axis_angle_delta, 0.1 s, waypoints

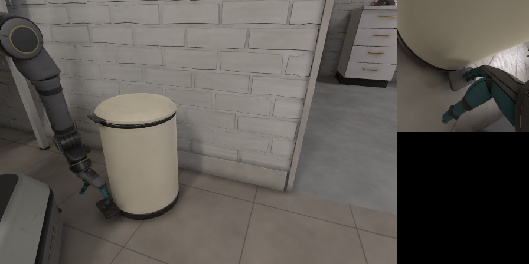R 333 206 66, -25 9 -96, 72 -65 -24, 81, tips 13 -11 103, 18 89 104, 3 88 105. Camera 405 -489 599, 37 83 -43, 91 -41 0

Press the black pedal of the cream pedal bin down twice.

position: -0.2 0.0 -2.1; rotation: 0.72 0.65 0.24 1.1; thumb: 0.0 0.0 0.0; index: 0.0 0.0 0.0; middle: 0.1 0.1 0.1
